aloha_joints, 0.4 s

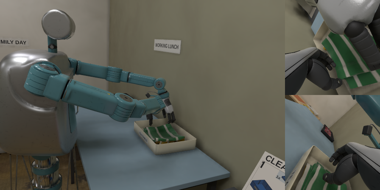R joints 74 2 -80 50 114 -41 -66, 554 126 93, 12 33 -94, 3 94 34, 36, tips 15 21 124, 21 73 125, 4 72 125. L joints 85 9 -84 36 82 -60 -53, 670 146 93, 19 41 -89, -33 88 33, 37, tips 15 -21 124, 21 -72 125, 4 -73 125. Torso joints 345. Base. Camera 224 -1057 551, 22 94 -24, 97 -22 5
[1.481, 0.163, -1.466, 0.628, 1.435, -1.046, -0.918, 0.38, 0.015, -0.021, 0.124, 0.021, -0.072, 0.125, 0.004, -0.073, 0.125, 1.291, 0.035, -1.401, 0.873, 1.996, -0.716, -1.150, 0.38, 0.015, 0.021, 0.124, 0.021, 0.073, 0.125, 0.004, 0.072, 0.125, 0.345, 0.000, 0.000, 0.000]

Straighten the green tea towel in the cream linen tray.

[1.520, 0.178, -1.518, 0.657, 1.486, -1.053, -0.899, 0.38, 0.015, -0.021, 0.124, 0.021, -0.073, 0.125, 0.004, -0.073, 0.125, 1.316, 0.049, -1.405, 0.909, 1.985, -0.720, -1.106, 0.38, 0.015, 0.021, 0.124, 0.021, 0.073, 0.125, 0.004, 0.072, 0.125, 0.345, 0.000, 0.000, 0.000]
